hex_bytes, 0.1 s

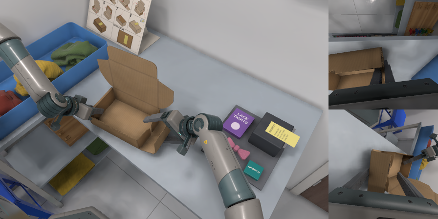R -50 767 466, -63 68 37, -59 -73 34, 105. L -299 796 585, 30 82 50, -86 0 51, 9. Base. Camera 828, -2 81 59, 100 3 0

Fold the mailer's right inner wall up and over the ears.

7FF8767EA7AF7FA7F82EE800800800800800800FFF800800800
